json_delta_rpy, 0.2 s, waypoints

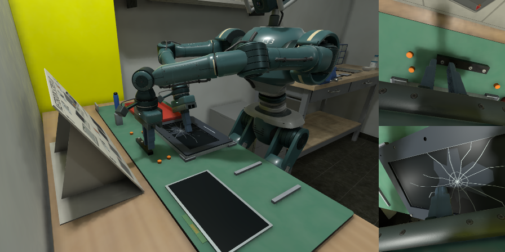R 427 2 38, 0 43 -90, 1 -90 -43, 0. L 606 48 48, 0 0 -100, 1 -100 0, 22. Base. Camera 834 639 392, -49 -77 -41, -84 53 2

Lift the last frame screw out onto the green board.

{"right": {"position": {"x": -0.4, "y": -0.4, "z": -5.5}, "rotation": {"roll": -0.3, "pitch": 0.0, "yaw": 0.0}}, "left": {"position": {"x": -16.9, "y": 10.7, "z": 10.0}, "rotation": {"roll": -0.1, "pitch": 0.2, "yaw": 0.0}}, "base": {"forward": -0.5, "left": 0.0, "turn_left": 0.0}}
